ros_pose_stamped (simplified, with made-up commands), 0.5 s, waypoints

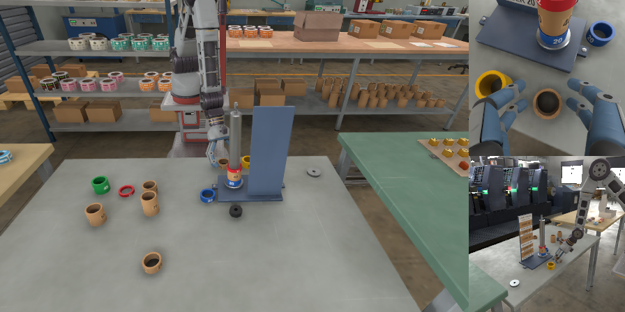R 781 188 754, 50 20 -84, 37 -93 0, 66, tips 18 -41 147, 18 41 146, -18 41 147, -18 -41 147. Base. Camera 1618 167 1368, -82 6 -57, 5 100 2
pose: {position: {x: 0.7806, y: 0.1878, z: 0.7536}, orientation: {x: -0.944, y: -0.179, z: -0.274, w: 0.053}}
gripper: {position: 0.0657}
thumb: {thumb_x: 0.0184, thumb_y: -0.0408, thumb_z: 0.1466}
index: {index_x: 0.0184, index_y: 0.0409, index_z: 0.1463}
middle: {middle_x: -0.0184, middle_y: 0.0411, middle_z: 0.1469}
ring: {ring_x: -0.0184, ring_y: -0.0411, ring_z: 0.1467}
base: {forward: 0.0000, left: 0.0000, turn_left: 0.000}

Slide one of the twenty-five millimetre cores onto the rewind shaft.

pose: {position: {x: 0.7806, y: 0.1878, z: 0.7495}, orientation: {x: -0.944, y: -0.178, z: -0.274, w: 0.053}}
gripper: {position: 0.0267}
thumb: {thumb_x: 0.0184, thumb_y: -0.0249, thumb_z: 0.1450}
index: {index_x: 0.0184, index_y: 0.0234, index_z: 0.1439}
middle: {middle_x: -0.0184, middle_y: 0.0227, middle_z: 0.1439}
ring: {ring_x: -0.0184, ring_y: -0.0233, ring_z: 0.1437}
base: {forward: 0.0000, left: 0.0001, turn_left: 0.000}
